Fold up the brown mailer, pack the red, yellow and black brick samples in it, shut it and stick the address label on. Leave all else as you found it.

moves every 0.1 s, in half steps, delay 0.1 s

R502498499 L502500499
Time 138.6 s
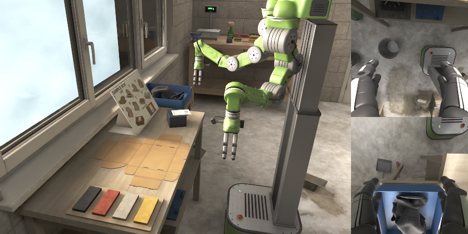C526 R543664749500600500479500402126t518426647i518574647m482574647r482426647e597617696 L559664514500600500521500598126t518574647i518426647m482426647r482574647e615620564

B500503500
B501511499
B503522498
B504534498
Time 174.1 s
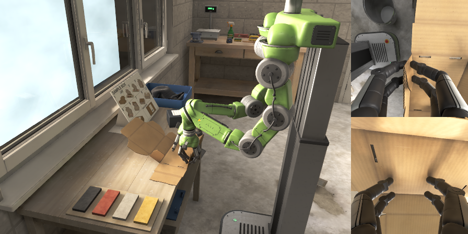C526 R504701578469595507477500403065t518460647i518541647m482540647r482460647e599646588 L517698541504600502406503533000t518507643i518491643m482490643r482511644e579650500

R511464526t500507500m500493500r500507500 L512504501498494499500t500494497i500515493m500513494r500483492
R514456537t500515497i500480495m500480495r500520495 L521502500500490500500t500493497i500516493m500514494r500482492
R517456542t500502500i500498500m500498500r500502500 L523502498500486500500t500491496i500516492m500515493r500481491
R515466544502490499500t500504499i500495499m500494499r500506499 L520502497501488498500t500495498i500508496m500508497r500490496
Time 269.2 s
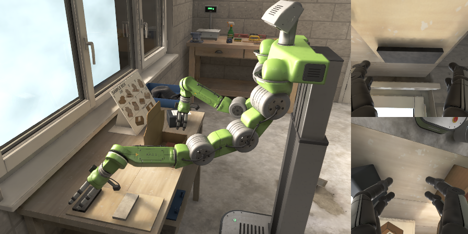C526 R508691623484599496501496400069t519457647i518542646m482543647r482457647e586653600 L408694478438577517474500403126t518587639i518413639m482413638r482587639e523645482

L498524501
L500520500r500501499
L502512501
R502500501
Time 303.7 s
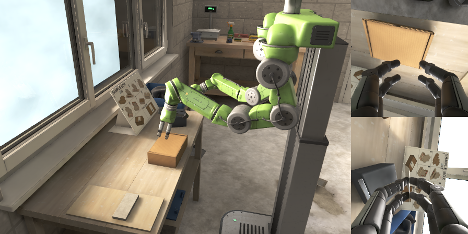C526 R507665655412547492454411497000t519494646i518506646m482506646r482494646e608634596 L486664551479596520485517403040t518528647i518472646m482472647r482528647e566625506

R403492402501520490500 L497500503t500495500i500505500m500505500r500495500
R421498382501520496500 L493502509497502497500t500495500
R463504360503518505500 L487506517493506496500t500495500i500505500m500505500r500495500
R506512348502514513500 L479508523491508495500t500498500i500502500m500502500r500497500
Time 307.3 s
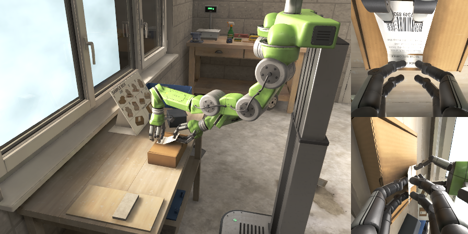C526 R502681570419553524449415515001t519491647i518508646m482509647r482491647e618639594 L476686575495600500471499404018t519519646i518485645m482481646r482520646e541617530

Rt500483499i500514500m500515500r500482499 Li500491503
Rt500482499i500513500r500482499 Li500491503
Rt500487499i500508501r500486499 Li500490503
Rt499493499r500491499
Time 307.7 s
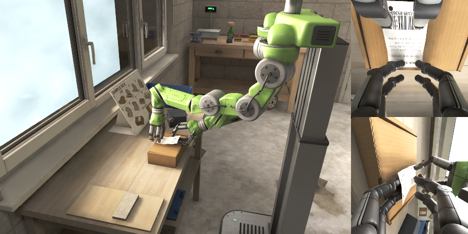C526 R501681570419553524450415515031t519474646i518520646m482521647r482476646e618639594 L476686575495600500471499404020t519519646i518483646m482480646r482520647e541617530

Rt500498500i500497500m500496499r500498500 Lt499506503i500489504
Rt500508499i500490497m500489497r500507499
Rt500513498i500484495m500483495r500515497 Li500488504
Rt500513498i500486495m500485495r500516496 Li500488503
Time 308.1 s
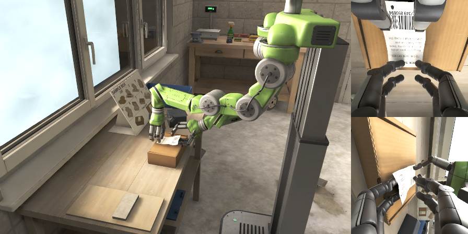C526 R501681570418553524450415515034t518470646i518520646m482520646r482475646e618639594 L476686575495600501471499404021t519519647i518482646m482480646r482520647e541617530

Rt500509498i500490497m500490497r500513496
Rt500504500i500497500m500497500r500506498 Li500487503
R502498499t500500501i500501502m500502502r500501500 Lt499507502
Ri500504503m500504503r500499501 L507528498i500487503
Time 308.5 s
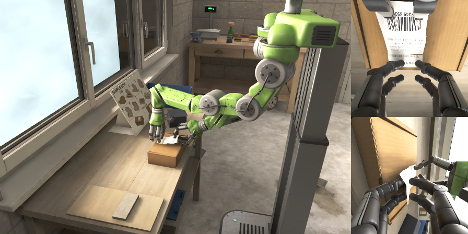C526 R502681570419553524449415515007t518483644i518507642m482506641r482488643e618639594 L476686575495600501471499404022t519519647i518481646m482480646r482520647e541617530

Rt500498502r500498502
Ri500503502m500503502r500498501
L505530495i500488503
Rm500501501
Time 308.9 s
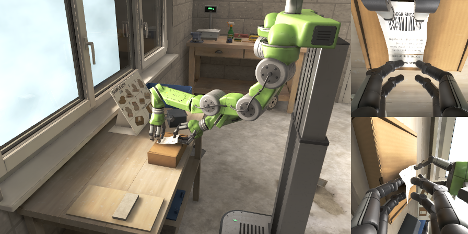C526 R502681570419553524449415515013t518481646i518510645m482510644r482486645e618639594 L476686575495600501471499404024t518520647i518480646m482480646r482520647e541617530

R500498500m500501501
Ri500501501r500500501 Li500488504
R500498500 Lt500507502
R501498498
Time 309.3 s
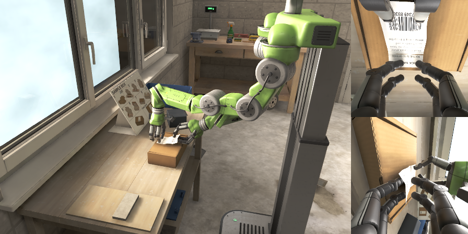C526 R502681570419553524449415515014t518481646i518511646m482511646r482484646e618639594 L476686575495600501471500404024t518520647i518480646m482480646r482520647e541617530

R500498500t500499500i500509500m500509500r500495500
R500498500t500494501i500512501m500513501r500490500 Li500487504
R502498499t500495500i500511500r500489499
R504500499t500496500r500492499
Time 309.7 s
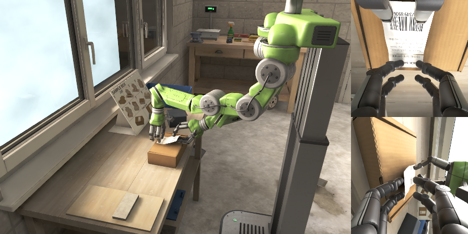C526 R502680570419553524449415515019t518480646i518516646m482515646r482481647e619639594 L476686576495600501471500404024t518520646i518480646m482480646r482520647e541617530

R506500500r500495498
R506500500i500501500
R509500498r500499498
Rr500500499 Lt500506502
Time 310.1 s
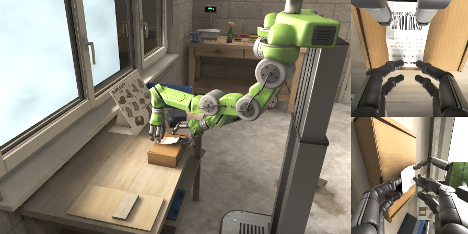C526 R503680570418552524450415515033t518476646i518524646m482524647r482472647e619639595 L476686576496600501471500404024t518520646i518480646m482480646r482520647e541617530

R507500498r500502500
R502502499r500503501 Li500486504
R502502499r500503501 Lt500505502
R502502501
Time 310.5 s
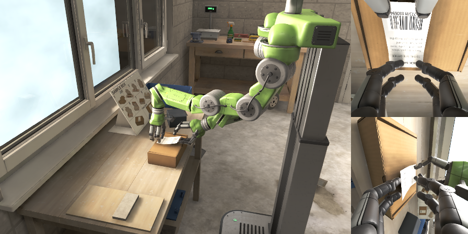C526 R505680569419553524449415515033t518475646i518524646m482524647r482473646e620639595 L476686576495600501471500404024t518520646i518480646m482480646r482520647e541617530

R502502501
Rr500501500 Li500486505
hold
R498500499
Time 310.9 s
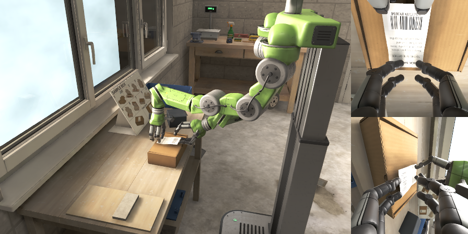C526 R505680569419553524449415515033t518475646i518524646m482524647r482475647e620639596 L476686576495600501471500404024t518520646i518480646m482480646r482520647e541617530

Lt500504502
hold
Li500485504
R496502501
R495504503 L505530495i500485504
R495506503 Lt500504502
hold
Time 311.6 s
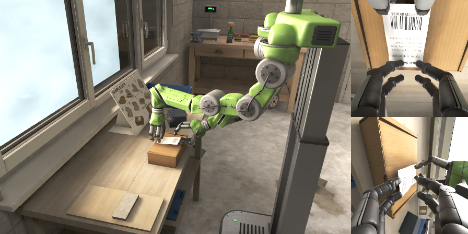C526 R505680569419553524449415515033t518475646i518524646m482524647r482475647e620639595 L476686575496600502471500404024t518520647i518480647m482480646r482520647e541617530

Li500485504
hold
hold
R505500497
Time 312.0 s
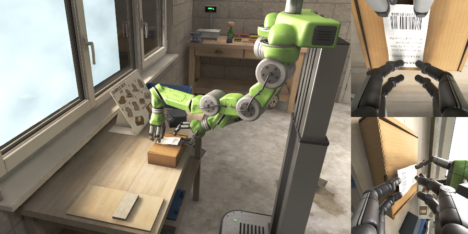C526 R505681569419553524449415515033t518475646i518524646m482524647r482475647e620639595 L476686575496600502471500404024t518520647i518480647m482480646r482520647e541617530

R518498495 Li500485504
R529496494
R537494494 Lt500504501
R545480511496500491500 L505528495
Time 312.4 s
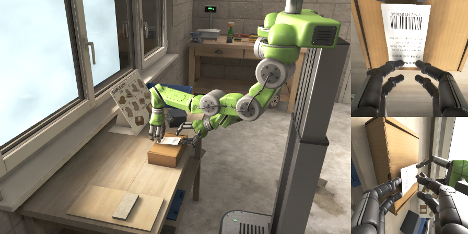C526 R509680568419553524449415515033t518475646i518524646m482524647r482475647e622638597 L476686575496600502471500404024t518520647i518480647m482480646r482520647e541617530

R552458538494502477500e545478525 L505526495
R550442564490502468500e551488512 L505522495e507512496
R540434580490500462500 L505518495
R523446565492500471500
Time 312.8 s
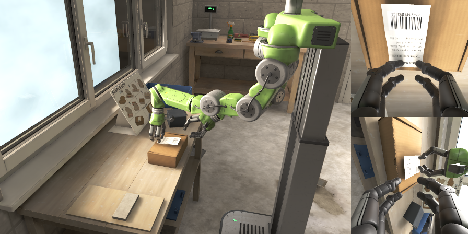C526 R520673575427564522439423519033t518475646i518524646m482524647r482475647e631635602 L476686575496600502471501404024t518520647i518480647m482480646r482520647e541617529

R508472529496500486500
R502494507
R499500502 L505518497
hold
